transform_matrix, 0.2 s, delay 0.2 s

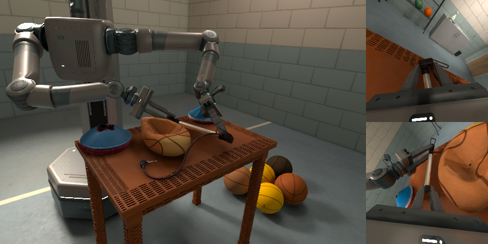R 332 494 690, -9 88 -47, 53 -35 -77, 17. L 435 710 675, 82 34 -46, 58 -47 67, 50. Camera 1219 564 1021, -93 -2 -36, -4 100 4
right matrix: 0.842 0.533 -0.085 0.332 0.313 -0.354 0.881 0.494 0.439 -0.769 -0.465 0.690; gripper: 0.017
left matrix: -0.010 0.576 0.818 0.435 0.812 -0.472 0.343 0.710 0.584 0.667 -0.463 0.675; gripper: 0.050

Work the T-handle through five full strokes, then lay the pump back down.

right matrix: 0.841 0.535 -0.080 0.332 0.307 -0.349 0.885 0.492 0.446 -0.769 -0.458 0.689; gripper: 0.042
left matrix: -0.009 0.576 0.817 0.435 0.814 -0.471 0.341 0.710 0.581 0.668 -0.465 0.673; gripper: 0.040
